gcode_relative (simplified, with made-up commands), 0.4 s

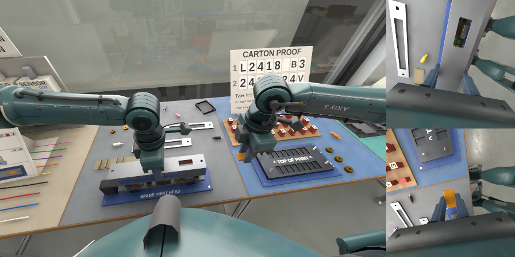R 349 -202 929, 0 0 -100, -100 0 0, 23. L 354 55 906, 0 1 -100, -100 -1 0, 49. Base. Head -8 45. Camera 110 -11 1302, 70 -10 -71, -14 -99 0

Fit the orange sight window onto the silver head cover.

T1 G91 G1 X0.0 Y0.0 Z0.0 A0.0 B0.0 C0.5 S0.0
T2 G91 G1 X-0.6 Y0.1 Z-14.9 A0.0 B0.0 C0.0 S38.7
